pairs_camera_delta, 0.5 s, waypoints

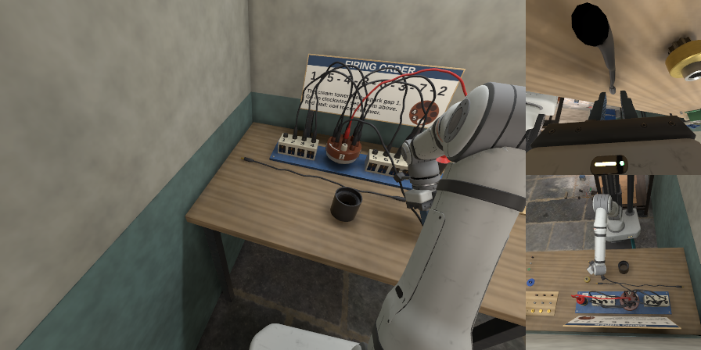R 479 149 648, 25 96 10, 92 -27 29, 25. Base. Camera 599, 0 -73 -68

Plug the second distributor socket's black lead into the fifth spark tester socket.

position x=+12 y=+49 z=-3 rotation rx=+0.9 ry=+0.5 rz=+0.9 | base forward=+0 left=+0 turn_left=+0.0
